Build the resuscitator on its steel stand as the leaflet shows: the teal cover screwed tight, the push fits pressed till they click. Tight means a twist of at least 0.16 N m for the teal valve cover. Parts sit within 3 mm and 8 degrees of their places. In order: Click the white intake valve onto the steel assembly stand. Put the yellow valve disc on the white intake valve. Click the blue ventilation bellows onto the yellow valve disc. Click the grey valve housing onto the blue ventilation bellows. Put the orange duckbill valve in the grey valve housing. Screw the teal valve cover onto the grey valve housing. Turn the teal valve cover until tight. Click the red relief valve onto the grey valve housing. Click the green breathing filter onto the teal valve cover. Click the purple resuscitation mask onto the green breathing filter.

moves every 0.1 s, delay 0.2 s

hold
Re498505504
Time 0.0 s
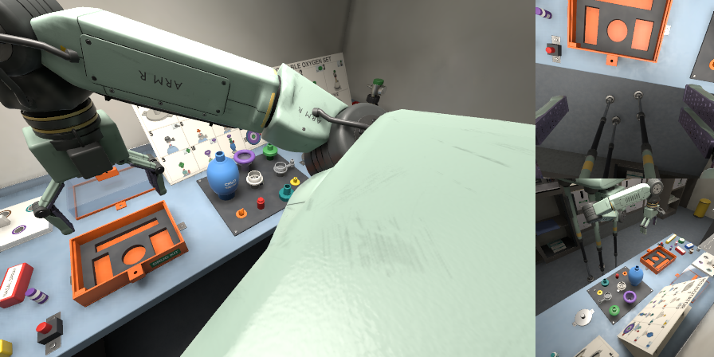C542 R442569309494600500570504571120e529542311

Re495512509
hold
hold
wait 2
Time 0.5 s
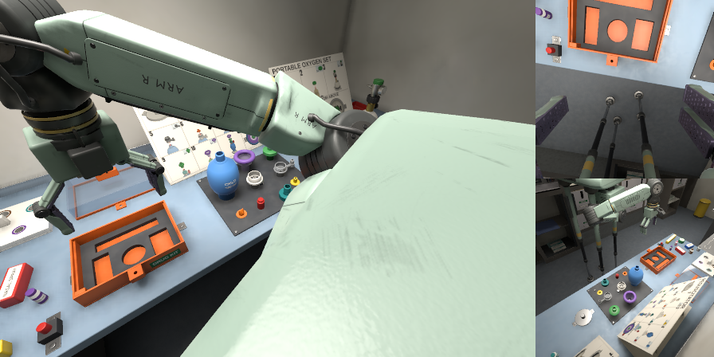C542 R442569309494600500570504571120e528545313

B499498500
B496494500
B493489500
B490484500
B488479500
B485474500
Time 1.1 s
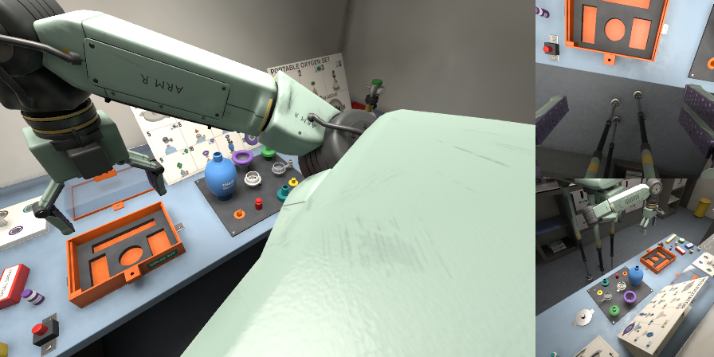C542 R442569309494600500570504571120e528545313

B483471500
B481467500
B479464500
B477461500
B475459499
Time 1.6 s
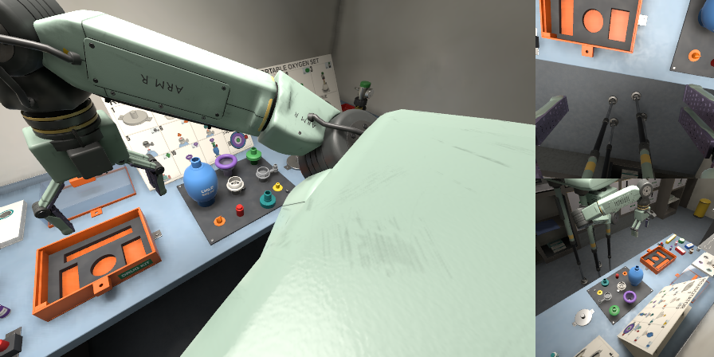C542 R442569309494600500570504571120e528545313

B474456499
B474455500
B474455500
B473455500
B473456500
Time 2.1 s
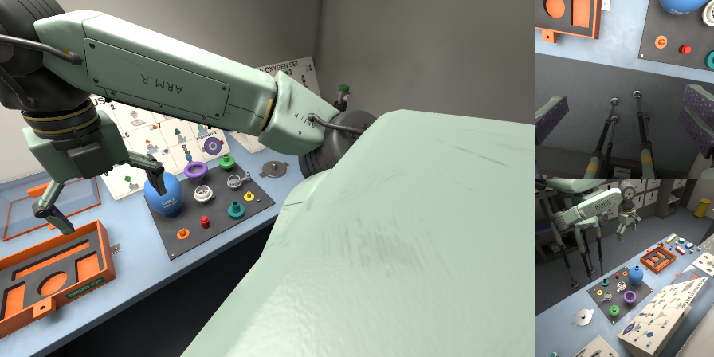C542 R442569309494600500570504571120e528545313

B474456500
B475458500
B476460499
B477462500
B480465500
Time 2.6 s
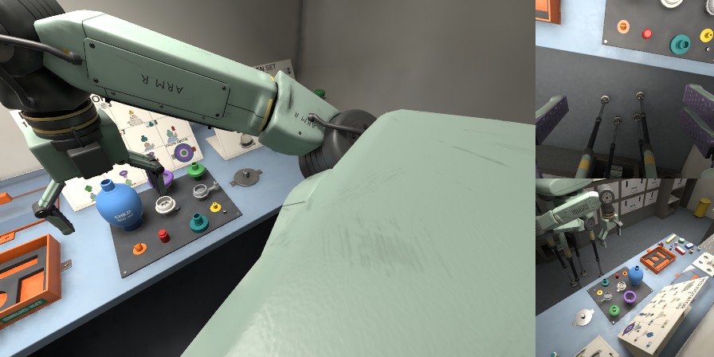C542 R442569309494600500570504571120e530545314

B482468500
B484473500
B486478500
B489481500
B492486500
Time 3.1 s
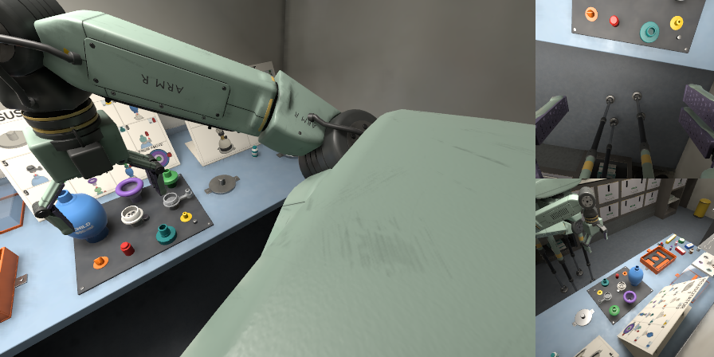C542 R442569309494600500570504571120e529545313

B495491500
hold
hold
hold
hold
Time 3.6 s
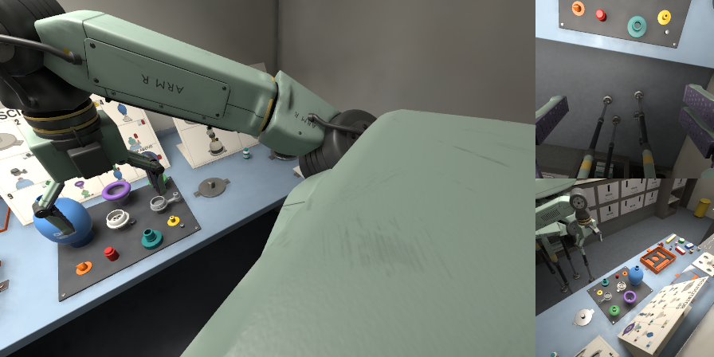C542 R442569309494600500570504571120e528545313

hold
R495505505501499501460
R488510510502498503460
R479517516504496506460
R473521521507494508460
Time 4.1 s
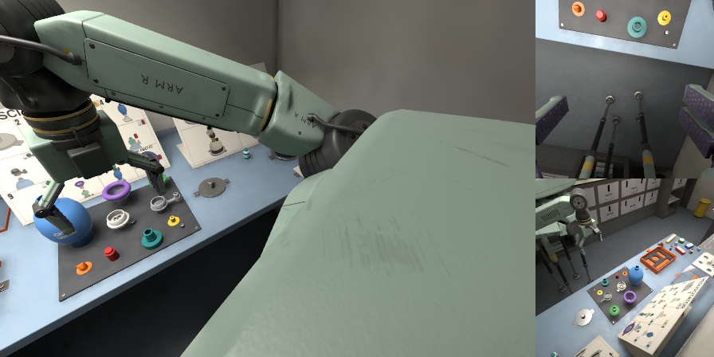C542 R440570311493600501570504572118e527546314

R468526525509492511466
R466527527510491513500
R465527528511490514500
R465527527511490514500
R466527527511490514500
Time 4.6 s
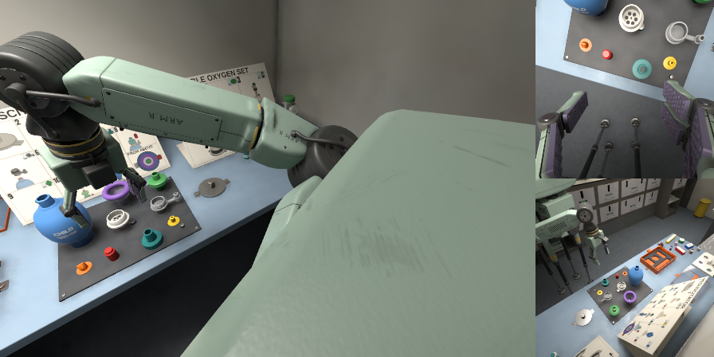C542 R427581321478597510561505579081e525555319

R465527528511490514500
R468525526510491512500
R471523523508493510500
R477518518506495507500
R484512513504497505500
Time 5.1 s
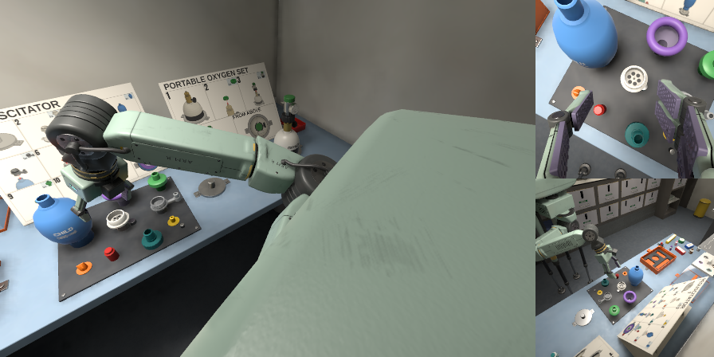C542 R408596336453586521543502590074e522575323

R492506507
hold
hold
hold
R502507502
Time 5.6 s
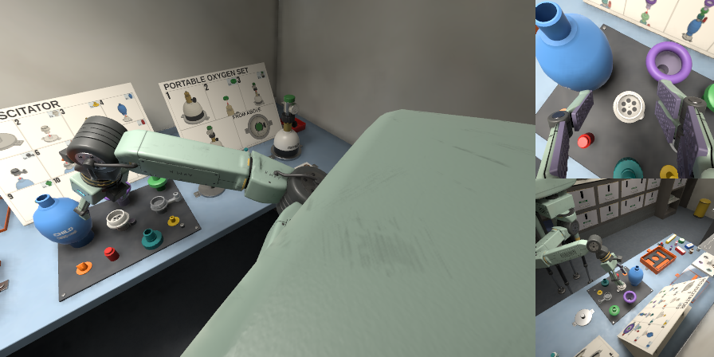C542 R402601341447582523540500592074e521578324

R503516505500500501500
R502525505
R501530503
R501531501
R500527500
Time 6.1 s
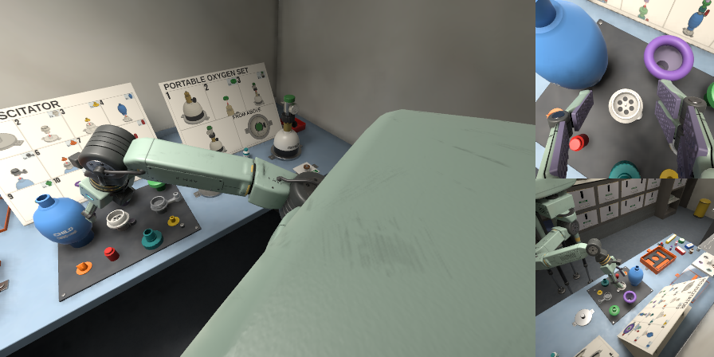C542 R403608342447581523540500592074e523584323

R500520500
R500514500501500500470
R501507500
hold
R500501500
